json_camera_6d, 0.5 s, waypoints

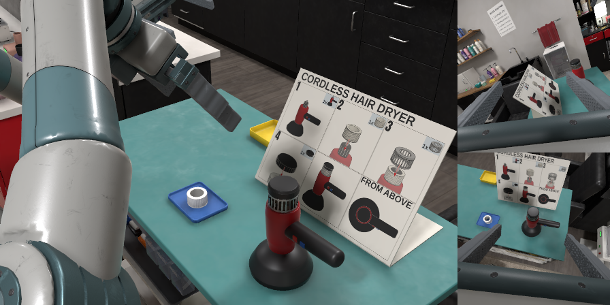R -44 -70 720, 48 41 78, 67 40 -62, 128. L -93 -321 1251, 75 40 -52, -64 64 -43, 128. Base. Camera 770, -3 -85 -53
{"right": {"position": [-0.044, -0.070, 0.720], "rotation": [0.569, -0.818, 0.081, 0.670, 0.404, -0.623], "gripper": 0.128}, "left": {"position": [-0.093, -0.321, 1.251], "rotation": [-0.164, -0.657, -0.736, -0.638, 0.639, -0.429], "gripper": 0.128}, "base": [0.000, 0.000, 0.000]}

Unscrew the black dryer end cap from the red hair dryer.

{"right": {"position": [-0.049, -0.069, 0.715], "rotation": [0.566, -0.821, 0.077, 0.670, 0.404, -0.623], "gripper": 0.128}, "left": {"position": [-0.098, -0.322, 1.245], "rotation": [-0.168, -0.653, -0.738, -0.637, 0.643, -0.425], "gripper": 0.128}, "base": [0.005, 0.002, 0.000]}
